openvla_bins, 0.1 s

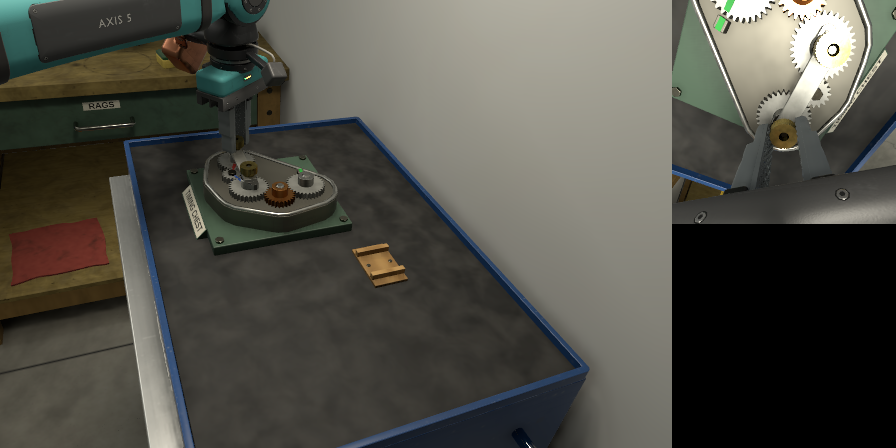R -155 -130 847, -8 80 60, -47 50 -73, 23. Camera 1467, 8 -80 -60

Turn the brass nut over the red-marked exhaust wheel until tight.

128 128 128 124 161 153 0
